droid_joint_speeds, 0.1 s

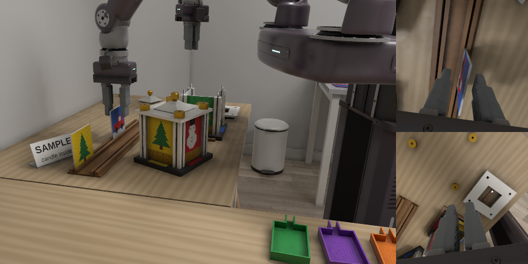R joints 33 -1 36 114 0 30 -153, 303 -344 219, 0 0 -100, -86 -50 0, 13. L joints -31 72 -7 73 0 42 -74, 504 -78 76, 0 0 -100, 96 -26 0, 32. Torso joints 768. Base. Camera 372 800 314, -8 -94 -32, -100 8 3

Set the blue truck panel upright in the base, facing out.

[0.00, 0.00, 0.00, 0.00, 0.00, 0.00, 0.00, 0.86, -0.01, 0.03, -0.01, -0.05, -0.01, 0.05, 0.01, 1.00, 0.000, 0.000, 0.000, 0.00]
